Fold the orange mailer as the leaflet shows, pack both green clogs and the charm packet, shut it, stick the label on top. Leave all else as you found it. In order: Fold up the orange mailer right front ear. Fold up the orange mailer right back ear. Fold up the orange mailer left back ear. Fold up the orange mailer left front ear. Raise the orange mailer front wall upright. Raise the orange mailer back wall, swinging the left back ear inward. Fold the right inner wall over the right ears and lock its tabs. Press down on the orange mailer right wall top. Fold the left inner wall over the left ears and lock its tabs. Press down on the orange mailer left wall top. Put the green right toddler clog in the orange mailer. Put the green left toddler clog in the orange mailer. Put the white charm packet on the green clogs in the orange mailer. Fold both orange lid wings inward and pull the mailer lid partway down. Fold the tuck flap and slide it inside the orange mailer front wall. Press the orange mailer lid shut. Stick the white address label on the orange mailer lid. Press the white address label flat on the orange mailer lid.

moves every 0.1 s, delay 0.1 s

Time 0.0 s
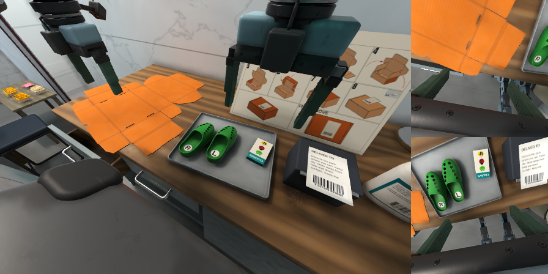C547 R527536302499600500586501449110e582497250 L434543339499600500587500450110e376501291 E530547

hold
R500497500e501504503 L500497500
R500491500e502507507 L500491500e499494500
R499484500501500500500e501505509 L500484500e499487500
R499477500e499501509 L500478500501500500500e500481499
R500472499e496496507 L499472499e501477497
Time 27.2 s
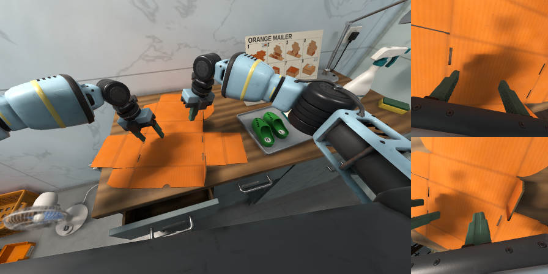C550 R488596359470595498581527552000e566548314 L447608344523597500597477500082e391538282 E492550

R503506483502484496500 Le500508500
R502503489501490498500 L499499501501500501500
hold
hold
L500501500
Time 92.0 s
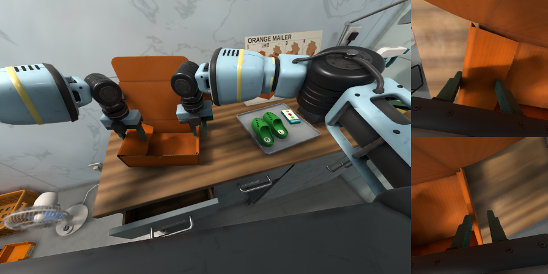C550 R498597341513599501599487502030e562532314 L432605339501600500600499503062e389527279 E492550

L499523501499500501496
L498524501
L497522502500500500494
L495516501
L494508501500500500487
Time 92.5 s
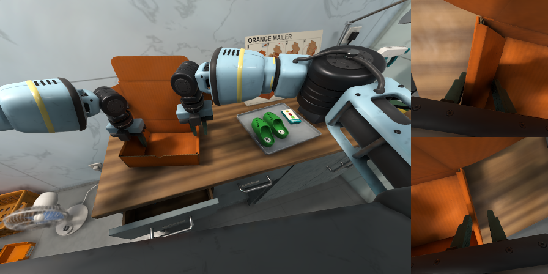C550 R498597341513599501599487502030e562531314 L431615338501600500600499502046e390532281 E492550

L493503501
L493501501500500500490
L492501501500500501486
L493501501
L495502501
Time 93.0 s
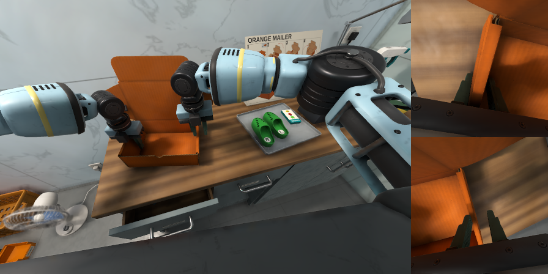C550 R498597341513599501599487502030e562531314 L428617338502600500600498502025e388533279 E492550

L496502501500500502490
L496502501500500501490
L498502501500500501491
L499502501500500502491
L499502502500500502492
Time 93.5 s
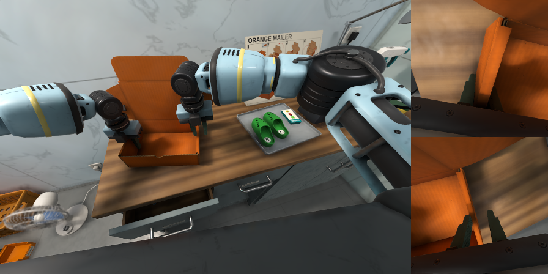C550 R498597341513599501599487502030e562531314 L427617338502600500600498502015e387533279 E492550

L500502502500500501493
L501502501500500500495
L502502501500500499495
L502502501500500499495
L502502501500500499507
L502505502
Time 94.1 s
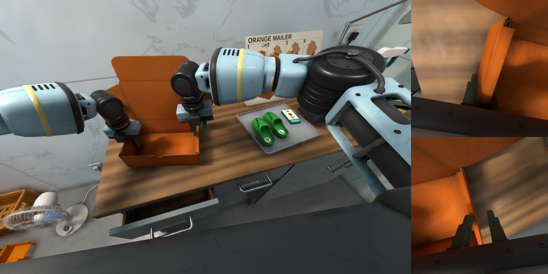C550 R498597341513599501599487502030e562531314 L427617338500600500600500503010e388533279 E492550

L502508502
L502511501
L502513501
L502513501499501499507
hold
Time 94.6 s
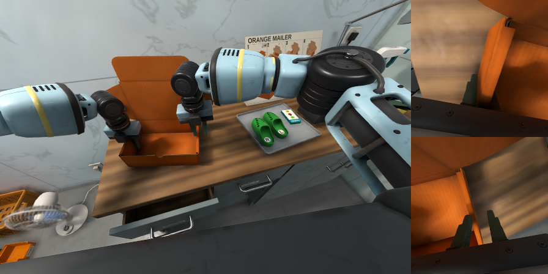C550 R498597341513599501599487502030e562532314 L427618339499600501600500503010e388533280 E492550

hold
hold
R501505501 L501504501499501499515e501499501
R502498500 L500498501e500494499
R502487497 L501485501
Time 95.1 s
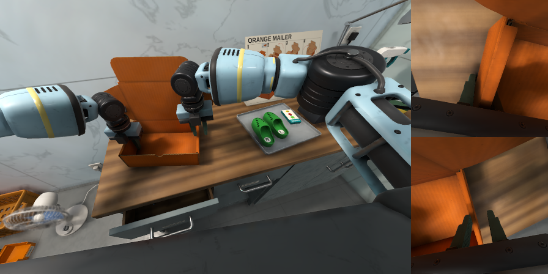C550 R498597341513599501599487502030e562531314 L426619338500600501600500503024e388533279 E492550

R506475494501500500539 L500473500
R520474495501499500500 L500464499500500501500
R536479500502498501500e538485496 L499459499500500502505
R546486504503497503500e550488493 L499463499499500506500
R549492505503496503500e553494490 L497470499499500509500
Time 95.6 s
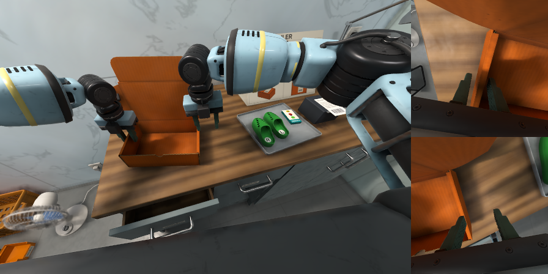C550 R507586339513599503599487503060e573524312 L427603338499600501600501502030e387526277 E492550

R549497506503496503500e550499488 L494485500500500509500
R549501506503497503500e549502485 L491500500500500506500
R548504509503497503500 L493509500499500503500
R547507512504496503500 L498511500
R547514513504496503500 L500514500
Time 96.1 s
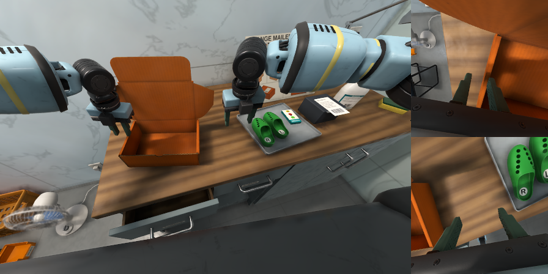C550 R534584342506599510599493509070e601524304 L423596338487599500599513502030e389521277 E492550

R545516515503497503500 L500513500
R542520518503497503500 L499516500
R539523520503497502500e526512482 L499517500
R535524519503497502500e519510486 Le503506503
R529522518503498502500
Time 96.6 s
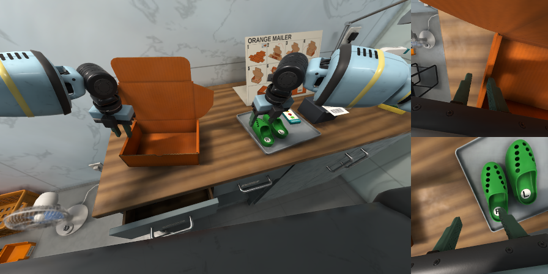C550 R559594350499598517599498516070e619532294 L423598339487599500599513502029e389522278 E492550

R521517515502499502500
R514513510501499501500
R507506506
hold
hold
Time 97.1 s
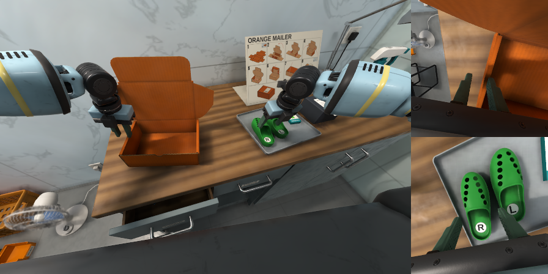C550 R570602356496598521598500519070e624536290 L423598339487599500599513502029e389522278 E492550

hold
hold
hold
R498500503
hold
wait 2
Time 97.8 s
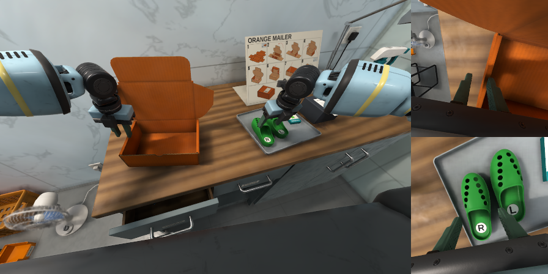C550 R570601356496598521598500518070e624536290 L423598339487599500599513502029e389522278 E492550

R496506508500503500500 L499508500
R493511513499505500500 L499499500
R495521510499504500500 L499486500
R499527503500502500493 L499472500501501500510e500485495
R501523499 L495464497500504500500e496483490
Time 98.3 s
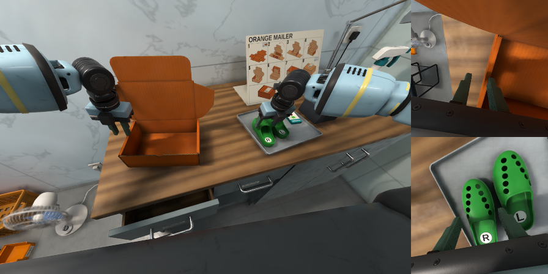C550 R568608359498598520599500513070e621538292 L423593338487599499599513502030e389520277 E492550

R500513499501500500493 L489464496500509499500e492485487
R499507500 L484474496499514498500
R499507499499499500493 L481485495499516497500
L480493494499517497500
R499505499 L480495495499518497500
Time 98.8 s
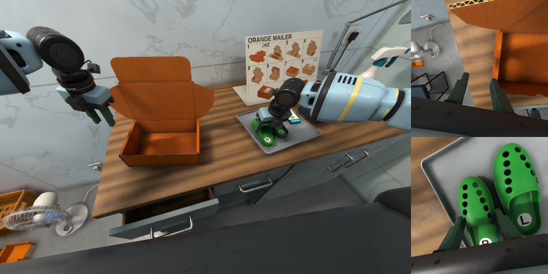C550 R568612360498598521599499513056e620540293 L416579336491600502598509480040e384515270 E492550

R499494497499500500493 L481496495498518497500
R499480495 L481497495498517498500
R499463492500499501500e508483492 L480498494499517498500
R496457486500499501493e508479491 L480499493499518497500
R484465480500497500500 L482500493499516497500
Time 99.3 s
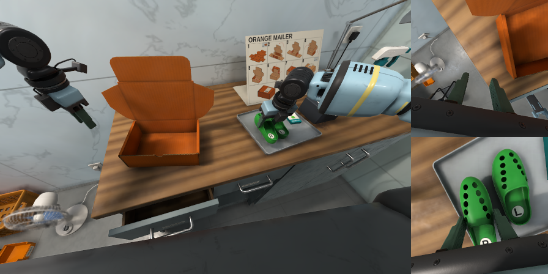C550 R568601356497598521599500513050e622536291 L405577332497600501585503448040e376517262 E492550

R469475477500495500500 L484500495499514498500
R460483478499494500493 L487501497499511499500
R457487480499494500500 L491501498500507499500
R456491480499494500500 L496501498500503499500
R454492482500493500500e475490517
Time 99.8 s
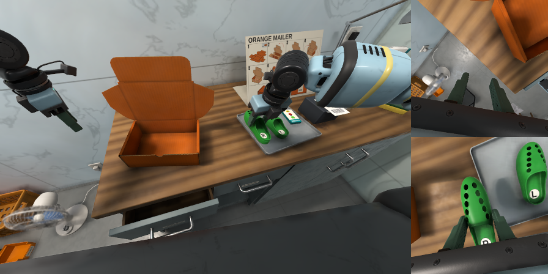C550 R548589345495598520597500523046e618530294 L398577330500600500573500431040e372520258 E492550

R453494485500493500493e470489519 Le501495500
R452496488500494500504e467494519
R451498491500493500500e463496519
R451500495500493500504e460498518
R450499497500493501500e458499516
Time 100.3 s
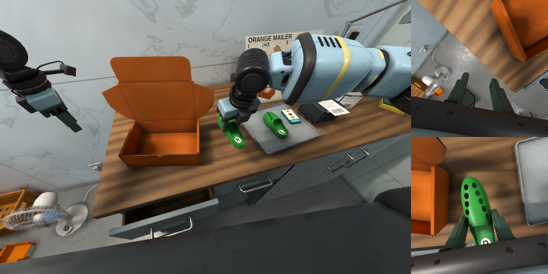C550 R522586338493598520593499536044e601526304 L398577330501600500573500431040e372519257 E492550

R450500498500493501500e456500514
R450500498500494500500e456499511
R450501498500494500500e455499508
R450501499500493500500
R450502499500493501500
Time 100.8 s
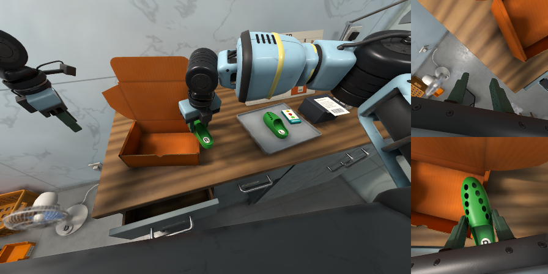C550 R494586338491598518588499547044e576526312 L398577330501600500573500431040e372519257 E492550

R450502499500494501500
R451501500501494500500
R450502500501493500500e452504494
R451502500500494501500e452504491
R455502500500495501500e455507489
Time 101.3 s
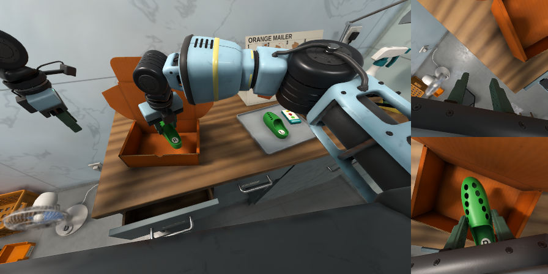C550 R466587338489598517582500558044e549528311 L398577330501600500573500431040e372519257 E492550

R460502501501495501500e459506487
R470503501501496500500
R480501501500497500500
R490501501
hold
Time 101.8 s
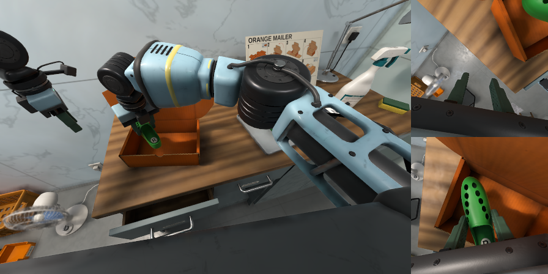C550 R449588338487598516577500564044e529532305 L398577330501600500573500431040e372519257 E492550

hold
hold
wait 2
R501500499
L500499499
R501500499
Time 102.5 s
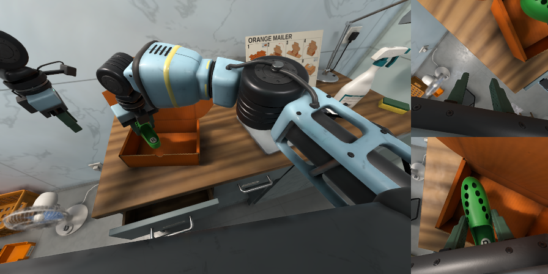C550 R449588338487598516577500564044e529532305 L398577330501600500573500431040e372519257 E492550

hold
hold
R500509504
R500519507500501500500
R499530504
